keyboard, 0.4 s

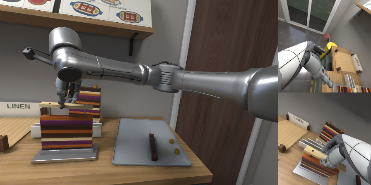R -266 168 473, -18 98 1, -17 -4 98, 19, tips 16 32 134, 25 67 136, 7 68 135, -11 68 131. L -370 16 162, -12 59 80, 86 -33 38, 104, tips 9 10 133, 25 -112 135, 7 -113 135, -11 -113 131. Base. Camera 386, 2 21 98, 100 -9 0

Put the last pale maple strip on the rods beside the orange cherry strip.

R> f8 q1 x15 thumb -1 0 0
